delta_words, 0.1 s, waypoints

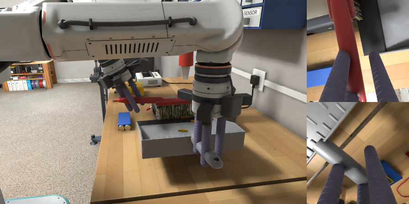R 106 251 374, 0 100 -3, 99 0 14, 34. L -58 243 632, 42 91 6, 14 0 -99, 34. Camera 357, 0 34 94, 100 1 0

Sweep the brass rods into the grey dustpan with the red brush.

R up 1 tipaway 0 close 9 L right 9 up 2 near 38 tipright 1 close 9
